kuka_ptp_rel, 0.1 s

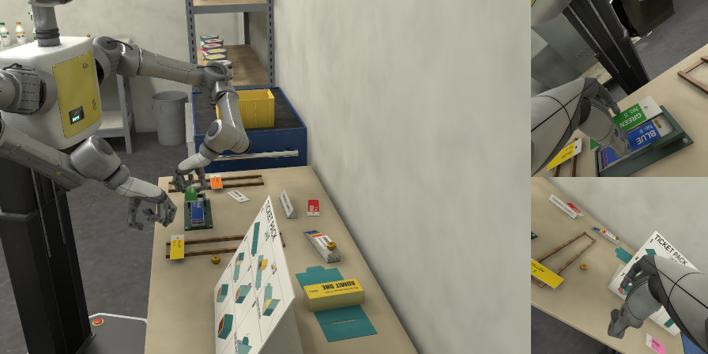R joints 85 96 -127 139 8 -32 87, 474 -329 192, 3 -1 -100, 94 35 2, 28, tips 15 20 122, 17 82 123, 7 47 80, -11 43 71. L joints 62 44 -85 94 -69 76 75, 406 108 79, -3 3 -100, 93 36 -2, 19, tips 16 -26 122, 18 -74 124, 7 -48 68, -11 -47 60. Torso joints 843. Base. Camera 1030 -1452 856, -21 89 -40, 98 22 -2

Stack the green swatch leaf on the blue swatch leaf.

R: GRIP(28.0)
L: PTP_REL {A1 -0.23, A2 -0.47, A3 -0.20, A4 -1.66, A5 0.01, A6 0.33, A7 -1.12}
L: GRIP(4.4)
